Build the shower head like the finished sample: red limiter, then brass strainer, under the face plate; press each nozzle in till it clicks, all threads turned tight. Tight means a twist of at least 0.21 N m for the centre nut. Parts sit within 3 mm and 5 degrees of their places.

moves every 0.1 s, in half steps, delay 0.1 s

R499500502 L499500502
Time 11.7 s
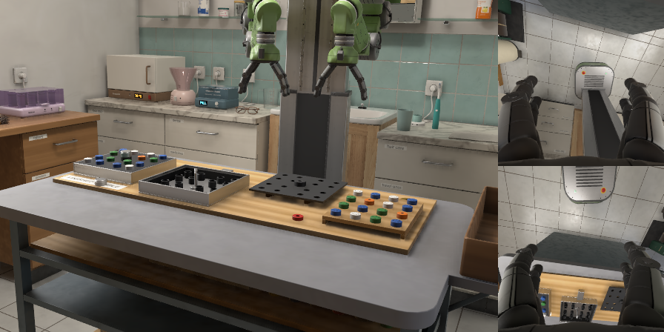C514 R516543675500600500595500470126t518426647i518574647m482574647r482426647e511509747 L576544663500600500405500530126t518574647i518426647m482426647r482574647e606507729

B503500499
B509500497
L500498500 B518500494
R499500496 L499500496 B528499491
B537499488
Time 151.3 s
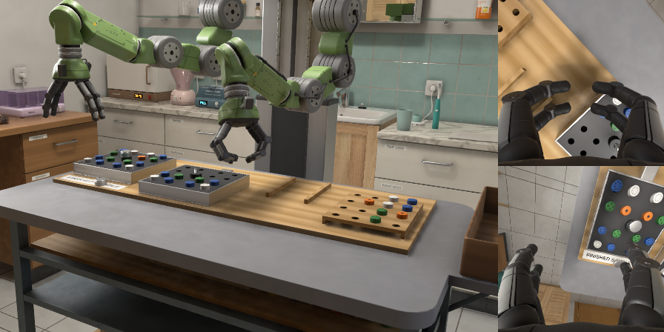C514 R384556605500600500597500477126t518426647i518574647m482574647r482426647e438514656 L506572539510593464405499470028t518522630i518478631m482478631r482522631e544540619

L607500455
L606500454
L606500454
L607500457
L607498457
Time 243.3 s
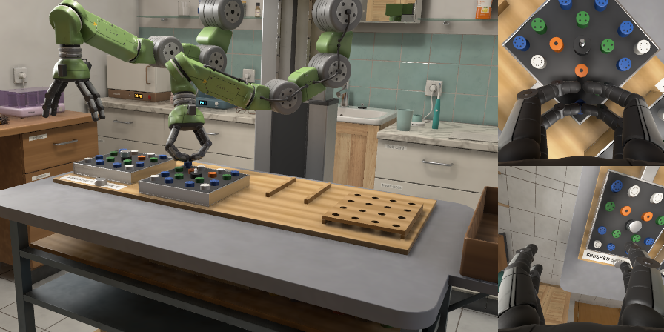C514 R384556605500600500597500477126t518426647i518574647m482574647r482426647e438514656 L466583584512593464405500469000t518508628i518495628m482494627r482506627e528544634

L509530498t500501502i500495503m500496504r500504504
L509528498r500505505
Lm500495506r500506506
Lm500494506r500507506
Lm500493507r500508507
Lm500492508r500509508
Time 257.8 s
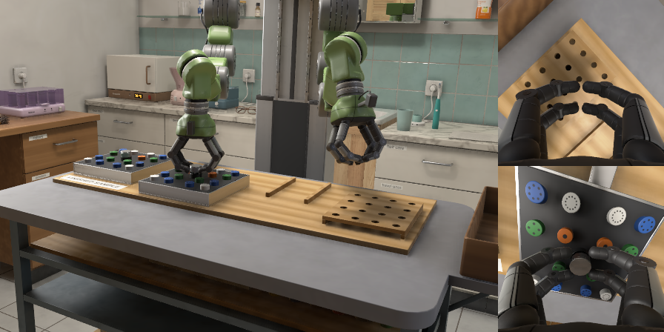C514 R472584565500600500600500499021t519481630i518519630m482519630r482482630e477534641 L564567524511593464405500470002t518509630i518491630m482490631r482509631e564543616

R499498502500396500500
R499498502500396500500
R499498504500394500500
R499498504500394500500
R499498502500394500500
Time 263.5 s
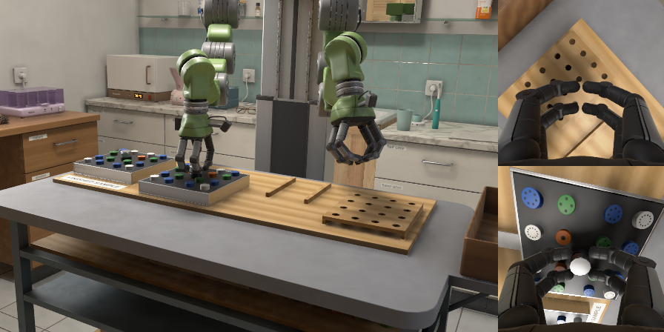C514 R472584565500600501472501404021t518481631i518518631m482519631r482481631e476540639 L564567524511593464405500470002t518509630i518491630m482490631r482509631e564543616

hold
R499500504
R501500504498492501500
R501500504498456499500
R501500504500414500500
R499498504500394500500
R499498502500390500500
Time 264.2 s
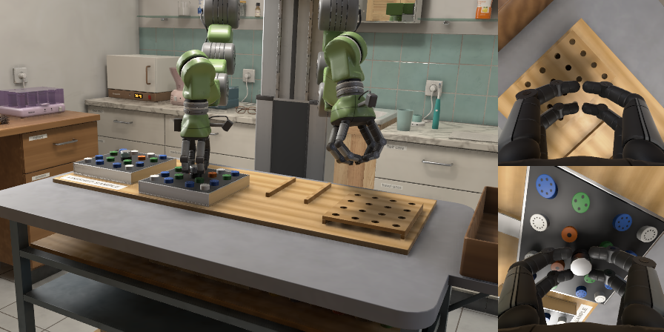C514 R472584565500600500514500401021t518481631i518518631m482519631r482481631e477539640 L564567524511593464405500470002t518509630i518491630m482490631r482509631e564543616

R499498502500388500500
R499498502500388500500
R499498504500388500500
R499498504500390500500
R499498504500390500500
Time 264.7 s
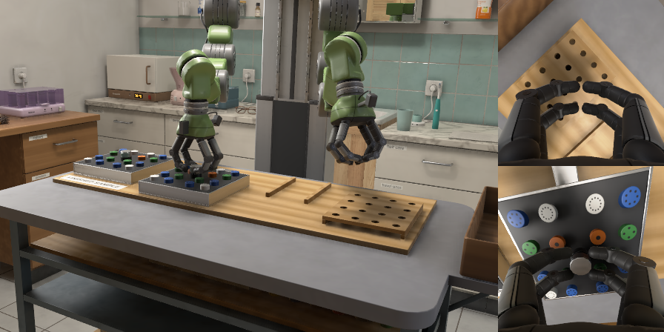C514 R472584565500600500591500459021t518481631i518518631m482519631r482481631e477537641 L564567524511593464405500470002t518509630i518491630m482490631r482509631e564543616

R499498502500388500500
R501500502500388500500
R499498502498390499500
R499498504498390499500
R499498504500390500500
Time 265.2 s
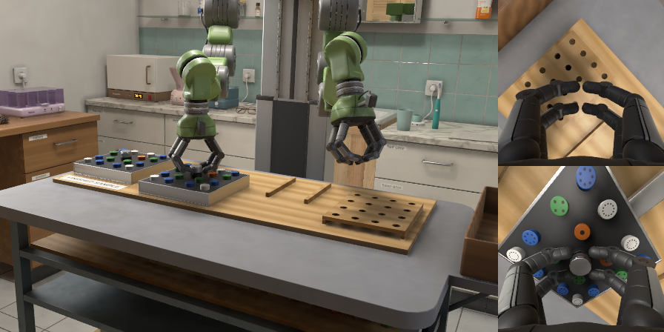C514 R472584565500600500588500547021t518481631i518518631m482519631r482481631e477534641 L564567524511593464405500470002t518509630i518491630m482490631r482509631e564543616

R499500504500388500500
R499498502500388500500
R499498502500388500500
R499498502498390499500
R499498504498390499500
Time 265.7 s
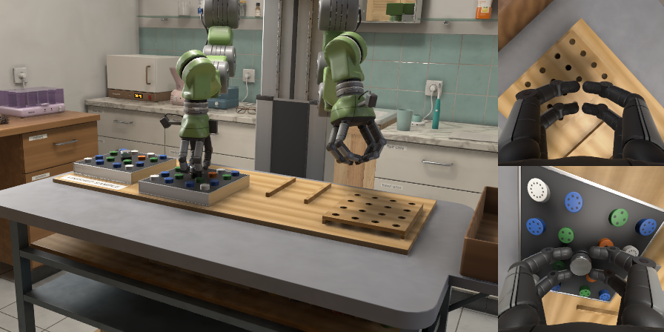C514 R472584565500600500496500600021t518481631i518518631m482519631r482481631e477530641 L564567524511593464405500470002t518509630i518491630m482490631r482509631e564543616

R499498504500388500500
R499498502499388502500
R499498502498388499500t500503500i500497500m500497500r500503500
R501498504500390500500t500505500i500495500m500495500r500505500
R499498504500398500500i500495500m500495500r500505500
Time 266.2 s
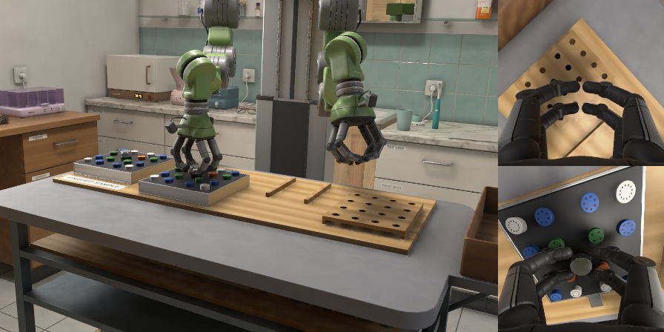C514 R472584565500600500413500549018t518483631i518517631m482517631r482483631e477526642 L564567524511593464405500470002t518509630i518491630m482490631r482509631e564543616

R499500502500434500500t500504500i500495500m500495500r500505500
Rt500503500i500495500m500495500r500505500
R499498504500496500500t500503500r500504500
Rt500499499i500499499m500499499r500501499
Rt500501498i500497497m500496497r500503497
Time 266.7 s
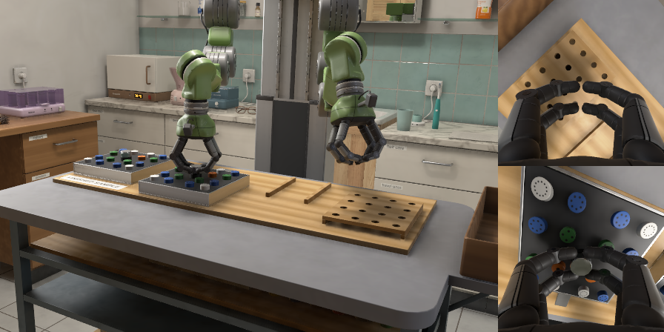C514 R472584565500600500401500512007t518488631i518511631m482511631r482489631e477525642 L564567524511593464405500470002t518509630i518491630m482490631r482509631e564543616

R501498502498508499500t500503497i500494496m500493496r500506496
R501498502498546499500t500504497i500493496m500492496r500507496
R501496502500586500500m500494497r500506497
R499496502500606500500i500493496m500495497r500506497
R499496502500612500500t500503498i500491495m500494496r500508495
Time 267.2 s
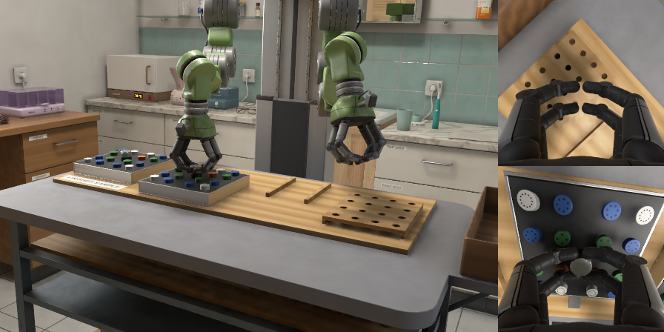C514 R472585565500600500414500551004t518489628i518510630m482507629r482491629e477528642 L563567524511593464405500470002t518509630i518491630m482490631r482509631e564543616

R499496502500612500500t500504498i500490494m500493495r500509495
R499496502500612500500m500493495
R499496502500612500500
R499496502500610500500
R499496502500612500500
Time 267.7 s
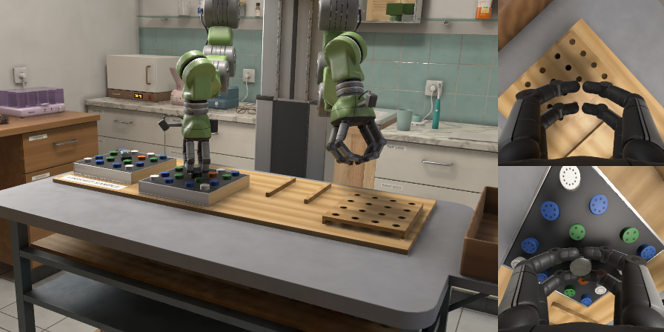C514 R472585565500600500498500600003t518491628i518509630m482507628r482491629e477532641 L564567524511593464405500470002t518509630i518491630m482490631r482509631e564543616

R499496502499612502500
R499496502500612500500
R499496504500610500500
R499496504500610500500
R499496504500612500500
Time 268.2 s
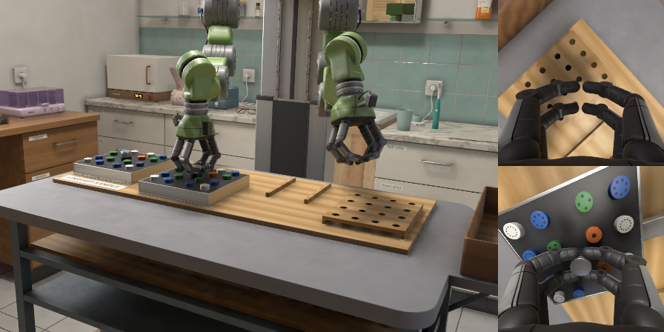C514 R472585565500600500584500555003t518491628i518509630m482507628r482491629e477535641 L564567524511593464405500470002t518509630i518491630m482490631r482509631e564543616

R499496504500612500500
R499496504500612500500
R499496504500612500500
R499496504498612499500
R501496504498612499500
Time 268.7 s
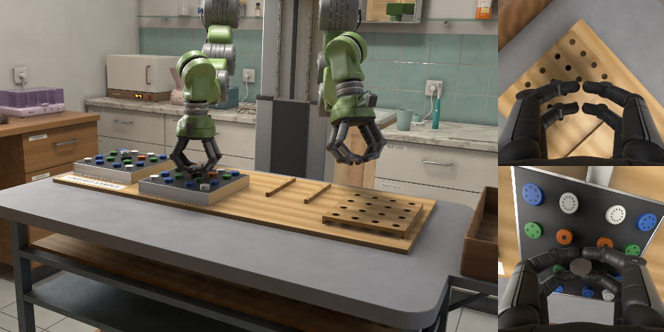C514 R472585565500600500590500457003t518491628i518509630m482507628r482491629e477539640 L564567524511593464405500470002t518509630i518491630m482490631r482509631e564543616

R501494504500612500500
R501494504500610500500
R501496504500610500500
R501494504500612500500
R501494504500606500500m500494496
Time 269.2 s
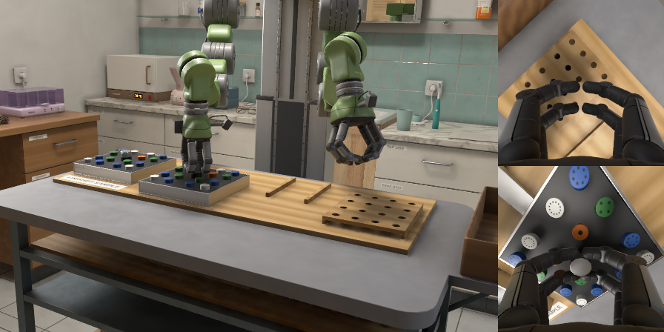C514 R472585565500600500511500401003t518491628i518509630m482507628r482491629e477541640 L564567524511593464405500470002t518509630i518491630m482490631r482509631e564543616

R501494504498572499500t500500499i500495497m500498498r500504497
R501494504498534499500t500495501i500503499m500506500r500497499
R501494504500512500500t500491503i500508501m500511502r500491501
Rt500491503i500509501m500511502r500490502
R499498502i500509502m500509502r500492502
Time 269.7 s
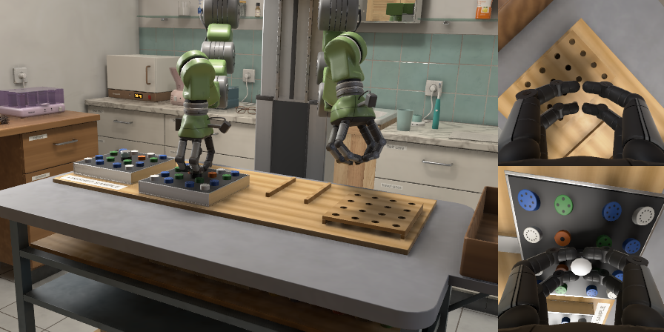C514 R472584565500600500467500406010t518486629i518512630m482512629r482488629e477541640 L564567524511593464405500470002t518509630i518491630m482490631r482509631e564543616

Rt500499500i500504501m500504501r500497501
Ri500501500m500501500
R499502502m500499500
R499502502500492500500
R499502502500454500500
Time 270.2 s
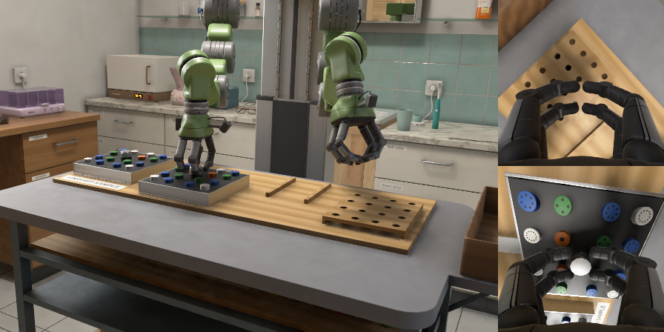C514 R472585565500600500467500406022t519482631i518519631m482519631r482481631e477541639 L564567524511593464405500470002t518509630i518491630m482490631r482509631e564543616

R499500502498414499500i500499500
R499498504498394499500
R499498504500390500500
R499498504500390500500
R499498502500390500500
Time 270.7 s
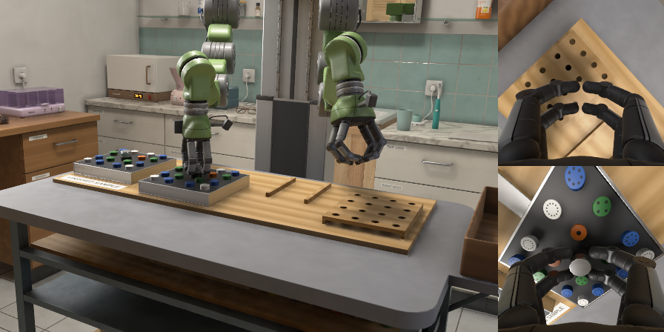C514 R472585564500600500546500411021t519482631i518518631m482519631r482481631e477540640 L564567524511593464405500470002t518509630i518491630m482490631r482509631e564543616

R499498502500390500500
R499498502500390500500
R499498504500390500500
R499498504500390500500
R499498502500390500500
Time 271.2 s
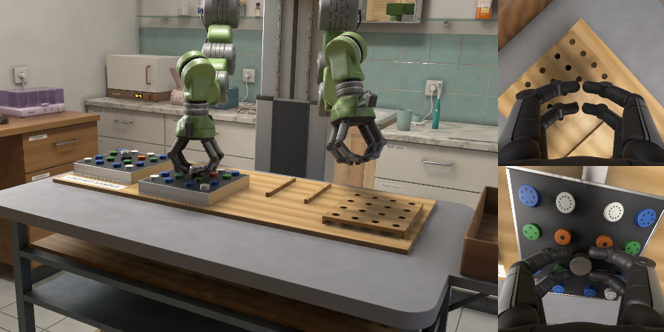C514 R472585564500600500598500481021t519482631i518518631m482519631r482481631e477538640 L564567524511593464405500470002t518509630i518491630m482490631r482509631e564543616

R499498502500390500500
R499498504498390499500
R499498504498390499500
R499498504500388500500
R501500502500388500500
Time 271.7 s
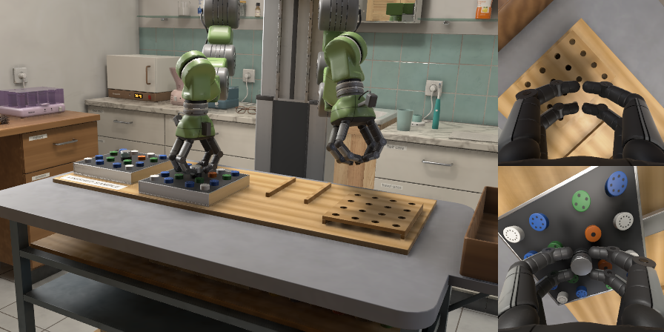C514 R472585565500600500561500580021t519482631i518518631m482519631r482481631e477535641 L564567524511593464405500470002t518509630i518491630m482490631r482509631e564543616

R499498502500390500500
R499498504500390500500
R499498504498390499500
R501500504498390499500
R499498502498390499500
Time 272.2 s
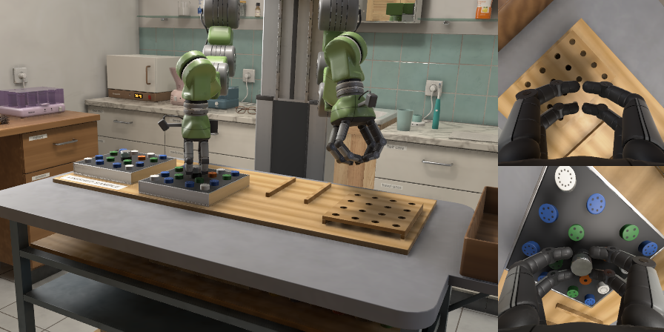C514 R472585565500600500465500594021t519482631i518518631m482519631r482481631e477532641 L564567524511593464405500470002t518509630i518491630m482490631r482509631e564543616

R499498502500390500500t500502500i500497500m500497500r500503500
R499498502500390500500t500505500i500495500m500495500r500505500
R499498504500398500500i500495500m500495500r500505500
R499498504500434500500t500504500i500495500m500495500r500505500
R499498502498474499500t500503500i500495500m500495500r500505500
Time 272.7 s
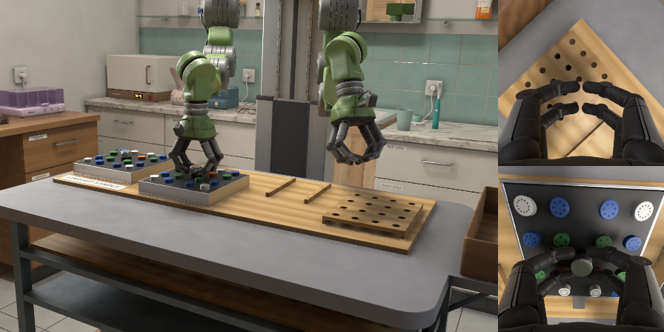C514 R472585565500600501403500526012t519486631i518514631m482514631r482486631e477528641 L564567524511593464405500470002t518509630i518491630m482490631r482509631e564543616

Rt500503500
Rt500499499i500499499m500499499r500501499
Rt500500498i500496497m500495497r500504497
R499498502500508500500t500503497i500493495m500492495r500508495
R499498502500546500500i500493496m500491495
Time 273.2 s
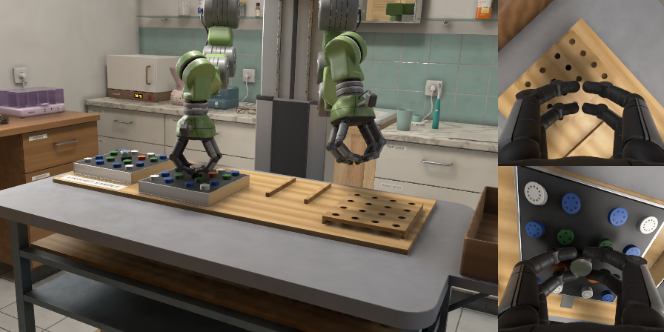C514 R472585565500600500402500522006t519488629i518510630m482511630r482490630e477528642 L564567524511593464405500470002t518509630i518491630m482490631r482509631e564543616

R501498502500586500500t500504498i500492496m500491495r500508496
R501496502500606500500t500505498i500491495m500490495r500510495
R501496502500612500500t500505498i500491495m500489495r500510495
R502494501500612500500
R502494501500612500500t500503499i500494496m500492496r500507496
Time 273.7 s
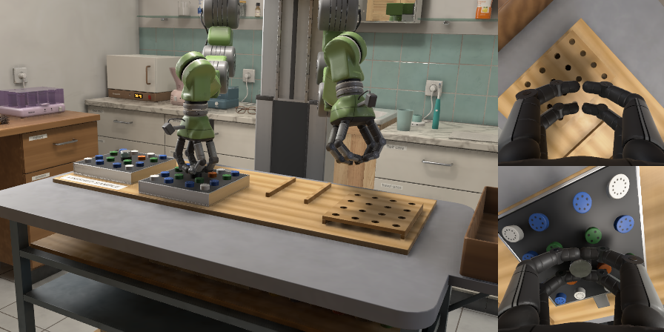C514 R472585565500600500448500586000t519493628i518506629m482507629r482494629e477532642 L563567524511593464405500470002t518509630i518491630m482490631r482509631e564543616

R502496501500612500500t500502500i500496498m500495498r500504498
R502496501500612500500t500501501i500498499m500497499r500503499
R502496501500612500500t500500501i500499499m500498499r500501499
R502496501501612498500i500500499m500498499r500501499
R502496501501612498500t500499501i500500499m500499500r500500499
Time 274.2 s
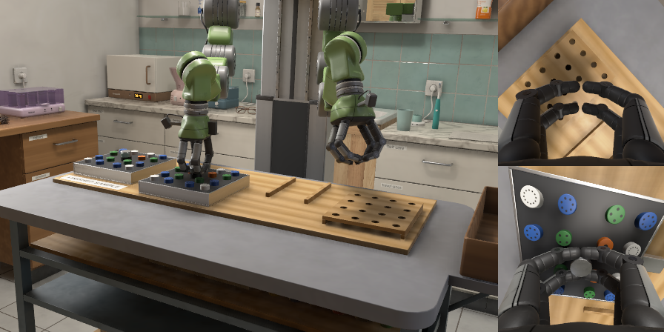C514 R472585565499600500546500589000t519493629i518507629m482508630r482493630e477535641 L564567524511593464405500470002t518509630i518491630m482490631r482509631e564543616

R500496500500612500500i500501500
R500496500500612500500r500499500
R500498500498612499500t500499501m500500499
R500498500498612499500
R500498500500612500500
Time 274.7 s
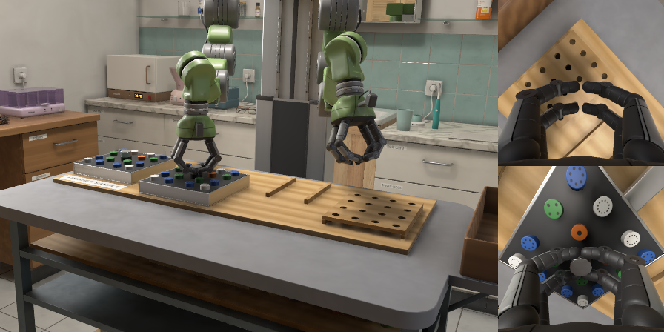C514 R472585565500600500600500509000t519492630i518508630m482508630r482492630e477538640 L564567524511593464405500470002t518509630i518491630m482490631r482509631e564543616

R499498502500612500500t500499500
R499498502500612500500m500500501
R499498502500612500500
R499496502500612500500
R499498502500612500500i500501501
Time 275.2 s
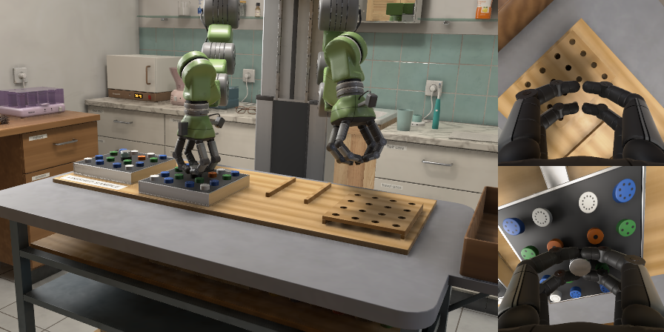C514 R472585564500600500560500420001t519491630i518508630m482509630r482491630e477540640 L564567524511593464405500470002t518509630i518491630m482490631r482509631e564543616

R499498504500612500500
R499498504498612499500
R499498502498604499500
R499496502500572500500t500498500i500503500m500502499r500498500
R501498504500536500500t500494500i500507500m500507500r500494500
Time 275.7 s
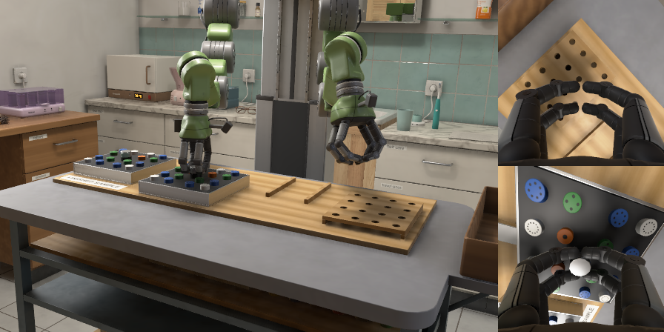C514 R472585564500600500468500405002t519490630i518509630m482509631r482491630e477542639 L564567524511593464405500470002t518509630i518491630m482490631r482509631e564543616

R501498502500512500500t500491501i500509500m500509500r500491500
Rt500493500i500508500r500492500
Ri500504500r500493500
R499498504m500502500r500497500
Rr500499500
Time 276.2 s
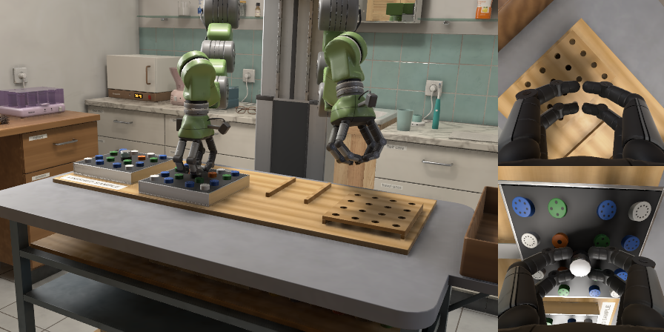C514 R472585564500600500459500409021t519481630i518518630m482518631r482481630e477542639 L564567524511593464405500470002t518509630i518491630m482490631r482509631e564543616

Rr500501500
R498496506500494500500
R498496506500458500500
R499496504500418500500
R499498502500398500500
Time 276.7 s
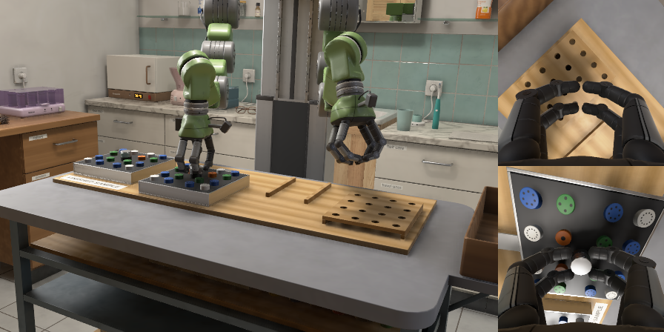C514 R472584565500600500488500401021t519481630i518518630m482518631r482481630e477541639 L564567524511593464405500470002t518509630i518491630m482490631r482509631e564543616

R499498502500396500500
R499498504500396500500
R499500504500394500500
R499498502500394500500
R501498502500394500500
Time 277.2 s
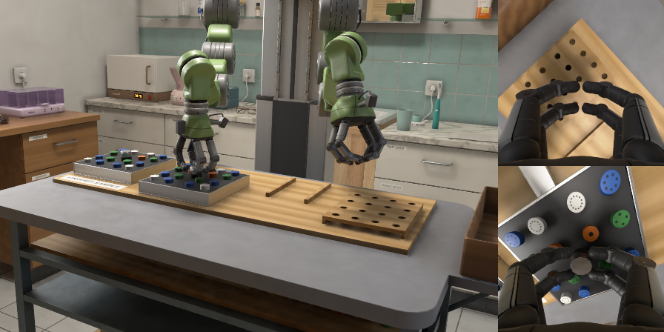C514 R472584565500600500574500433021t519481630i518518630m482518631r482482630e477540640 L564567524511593464405500470002t518509630i518491630m482490631r482509631e564543616

R501498504500394500500
R499498504500396500500
R499498502500396500500
R499500502500396500500
R499498502500394500500
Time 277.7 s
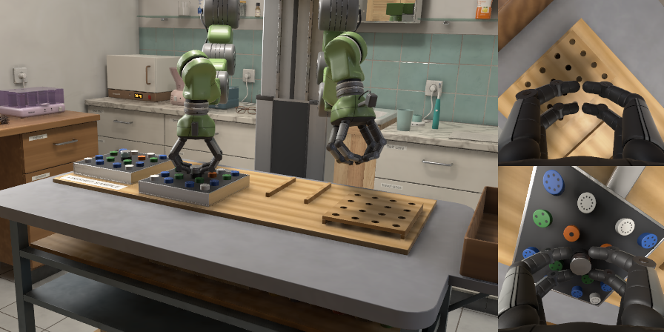C514 R472585565500600500597500522021t519481630i518518630m482518631r482482630e477538640 L564567524511593464405500470002t518509630i518491630m482490631r482509631e564543616

R499498504500394500500
R499498504500394500500
R499498504500396500500
R499498502500396500500
R499498502500394500500
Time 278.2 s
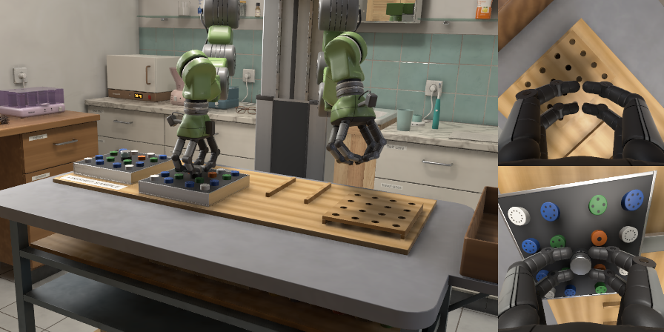C514 R472585565500600500537500593021t519481630i518518630m482518631r482482630e477535641 L564567524511593464405500470002t518509630i518491630m482490631r482509631e564543616

R499498502500396500500
R499498504498396499500
R501498504498394499500
R499500504500394500500t500503500i500498500m500497500r500503500
R499498502500396500500t500505500i500495500m500495500r500505500
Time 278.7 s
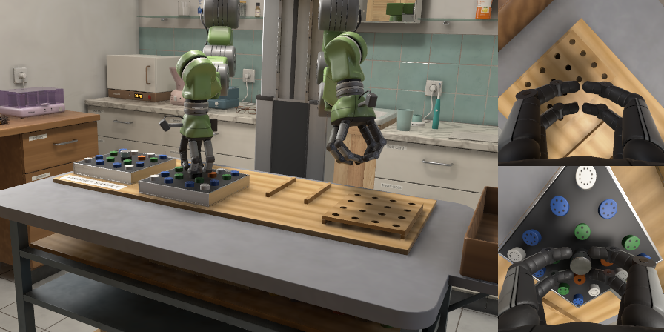C514 R472584565500600500445500584020t519482630i518518630m482518631r482482630e477532642 L564567524511593464405500470002t518509630i518491630m482490631r482509631e564543616

R499498502500402500500m500495500
R499498504500438500500t500504500i500495500m500495500r500505500e500478500 Le499502498
R499498504500476500500i500495500m500495500r500505500
R499498502t500503500
Rt500503500i500501500r500501500
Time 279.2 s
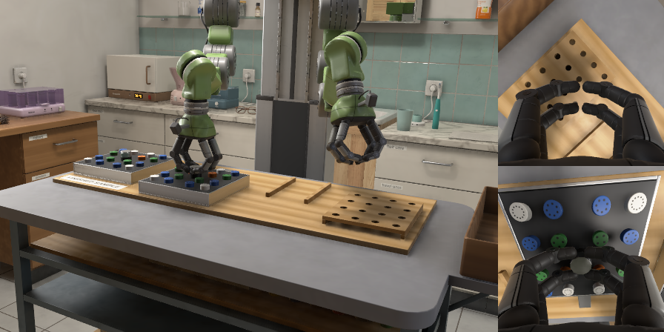C514 R472584565500600500413500550008t519488630i518512631m482510631r482489631e477528642 L564567524511593464405500470002t518509630i518491630m482490631r482509631e564543616

Rt500500499i500497498m500497498r500503498
R499498502498508499500t500502498i500493496m500494496r500506496
R499498502498544499500t500503497i500491495m500492495r500508495
R499498502500584500500
R499496502500604500500t500504498i500492496m500491495r500508496
R499496502500608500500t500504497i500491495m500491494
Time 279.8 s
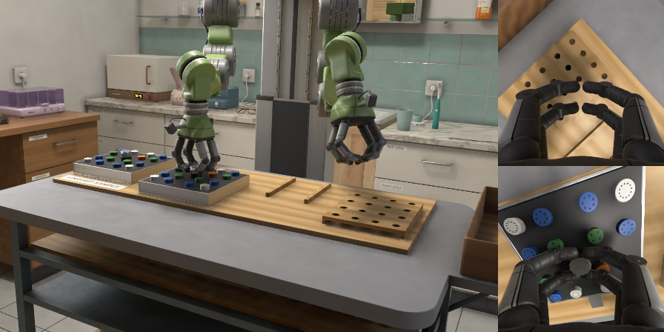C514 R472585565500600500440500580004t519489629i518509629m482509630r482492629e477531642 L563567524511593464405500470002t518509630i518491630m482490631r482509631e564543616

R500496500500608500500t500505497m500490494r500508495
R500496500500608500500i500491495
R499494502500608500500r500507496
R499494502500606500500
R498496501500606500500
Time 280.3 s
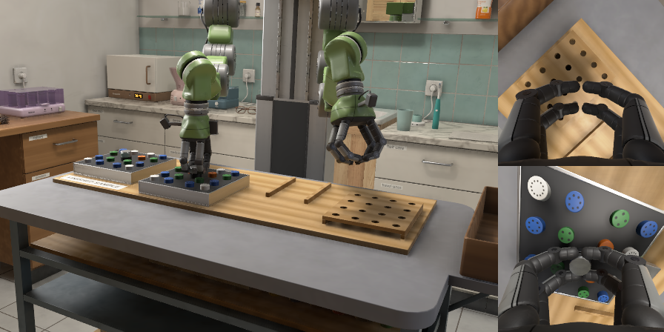C514 R472585565500600501533499594003t519490629i518508629m482508629r482493629e477534641 L564567524511593464405500470002t518509630i518491630m482490631r482509631e564543616

R498494501498608499500t499504497i500492495m500492494r500506496
R498494501498608499500t499503498i500493496m500493495
R498494501500608500500r500505497
R498496501500608500500i500494496
R497494503500608500500t500505497m500491495
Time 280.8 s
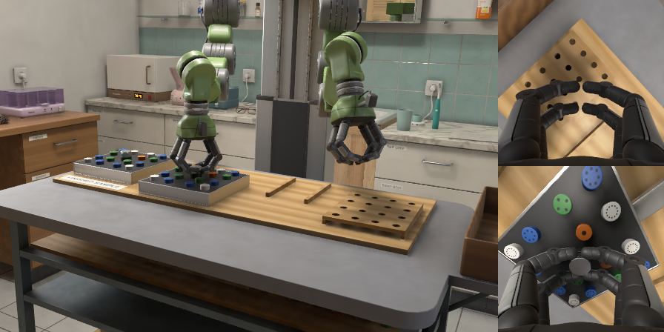C514 R472585565500600500597500526003t518489629i518508629m482509630r482493629e477537641 L564567524511593464405500469002t518509630i518491630m482490631r482509631e564543616

R497494503500606500500
R499494504500608500500
R499494504498608499500
R499494504498608499500
R498494506500608500500t500504497i500494497m500493495
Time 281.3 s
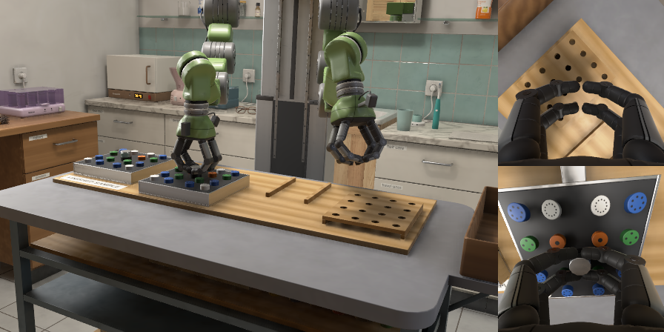C514 R472585564500600500575500434003t518489629i518508629m482508630r482493629e477540640 L564567524511593464405500470002t518509630i518491630m482490631r482509631e564543616

R498494506500608500500
R499494504500606500500i500495497r500504498
R501494504500606500500m500494496r500503498
R500494506500608500500
R501494504500602500500t500502498i500497498m500495497r500502498
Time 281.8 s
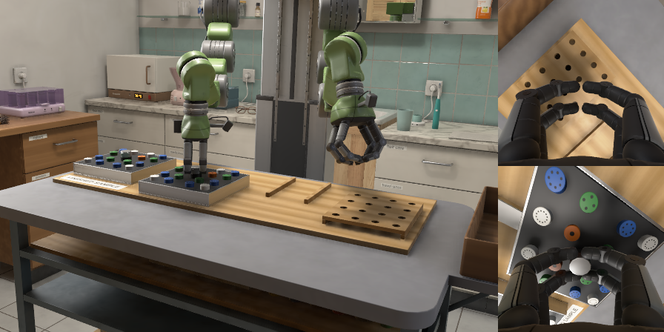C514 R472585565500600500488500401003t519489629i518509629m482508630r482493629e477541640 L564567524511593464405500470002t518509630i518491630m482490631r482509631e564543616

R501494504500570500500t500501499i500498499m500498499r500501499
R501494504498534499500t500499500i500501500m500501500r500499500
R501496504498512499500t500498500r500499500
R501496504t500497500i500501500m500502500r500498500
Rt500497500i500502500m500503500r500497500
